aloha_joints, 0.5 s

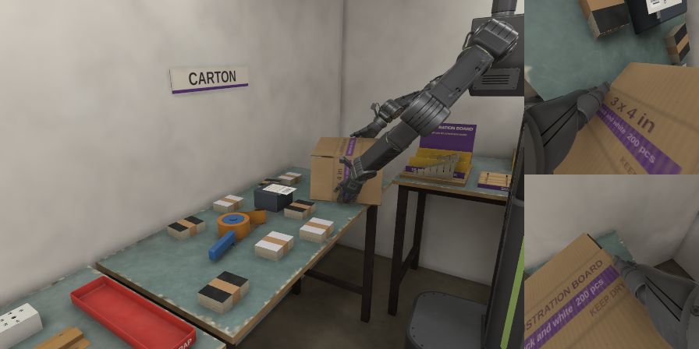R joints 44 41 -78 106 22 -51 140, 508 -56 194, 19 77 -60, 71 -53 -46, 15, tips 47 87 63, 22 120 82, 3 110 101, -14 118 86, -33 104 71. L joints 35 51 -83 80 -40 11 -120, 479 176 92, 34 -93 -12, -30 -22 93, 20, tips 46 -87 62, 22 -121 81, -4 -118 95, -22 -107 94, -33 -104 71. Torso joints 915. Base. Camera 81 1410 531, 52 -80 -30, -85 -53 -4
[0.604, 0.884, -1.447, 1.396, -0.698, 0.184, -2.092, 0.25, 0.046, -0.087, 0.062, 0.022, -0.121, 0.081, -0.004, -0.118, 0.095, -0.022, -0.107, 0.094, -0.033, -0.104, 0.071, 0.776, 0.717, -1.359, 1.843, 0.390, -0.883, 2.441, 0.19, 0.047, 0.087, 0.063, 0.022, 0.120, 0.082, 0.003, 0.110, 0.101, -0.014, 0.118, 0.086, -0.033, 0.104, 0.071, 0.915, 0.000, 0.000, 0.000]

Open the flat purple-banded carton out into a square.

[0.328, 0.781, -1.011, 1.197, -0.521, 0.535, -2.413, 0.31, 0.046, -0.087, 0.062, 0.022, -0.121, 0.081, 0.004, -0.128, 0.086, -0.015, -0.113, 0.090, -0.033, -0.104, 0.071, 0.698, 0.468, -1.426, 1.787, -0.025, -1.031, 2.518, 0.24, 0.048, 0.087, 0.063, 0.022, 0.121, 0.081, 0.004, 0.119, 0.094, -0.014, 0.123, 0.081, -0.034, 0.104, 0.071, 0.915, 0.000, 0.000, 0.000]
